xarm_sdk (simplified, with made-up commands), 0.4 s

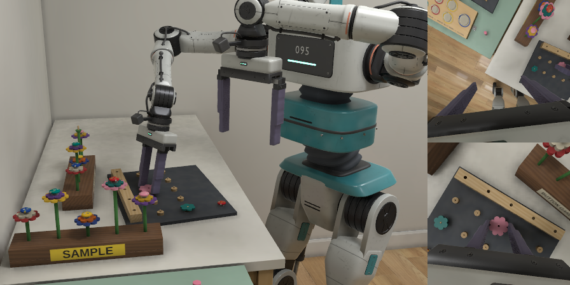R 480 -249 33, 21 1 -98, 4 -100 0, 52. L 460 138 281, 0 0 -100, 17 -99 0, 128. Camera 1198 937 602, -60 -74 -30, -78 62 1
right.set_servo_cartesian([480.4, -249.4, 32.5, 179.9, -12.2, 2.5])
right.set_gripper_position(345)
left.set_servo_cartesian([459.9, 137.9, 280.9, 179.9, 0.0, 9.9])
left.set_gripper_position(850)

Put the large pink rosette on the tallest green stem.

right.set_servo_cartesian([489.5, -292.5, 94.5, 180.0, -11.9, 1.0])
right.set_gripper_position(282)
left.set_servo_cartesian([459.8, 137.8, 281.1, 179.9, 0.0, 9.9])
